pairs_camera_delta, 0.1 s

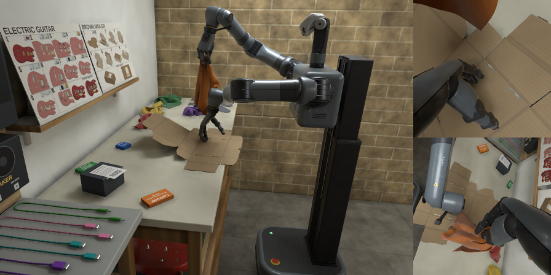R 11 -388 1546, 8 65 75, -52 67 -53, 0, tips 9 50 120, 24 48 124, 6 59 129, -13 49 122. L 40 -11 1627, 41 89 18, 85 -31 -42, 88, tips 16 6 123, 28 -99 124, 6 -99 125, -17 -99 121. Base. Camera 1465, 2 -93 -37

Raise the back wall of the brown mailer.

R: position x=+0 y=+0 z=+0 grip=+1 thumb thumb_x=+12 thumb_y=+25 thumb_z=-14 index index_x=-2 index_y=-21 index_z=-11 middle middle_x=+0 middle_y=-20 middle_z=-10 ring ring_x=+0 ring_y=-1 ring_z=-1 | L: position x=+1 y=+1 z=+0 rotation rx=-0.1 ry=+0.2 rz=-0.1 grip=+1 thumb thumb_x=+0 thumb_y=+0 thumb_z=+0 index index_x=+0 index_y=+0 index_z=+0 middle middle_x=+0 middle_y=-1 middle_z=+0 ring ring_x=+0 ring_y=+0 ring_z=+0
